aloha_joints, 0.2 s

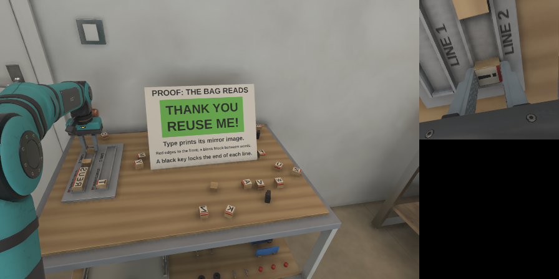R joints -9 23 86 0 71 4, 861 133 47, 0 1 -100, -10 100 1, 29. Camera 47 -225 631, 82 -11 -56, -9 -99 5
[-0.163, 0.401, 1.500, 0.006, 1.234, 0.063, 0.26]

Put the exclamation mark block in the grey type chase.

[-0.163, 0.401, 1.500, 0.006, 1.235, 0.062, 0.40]
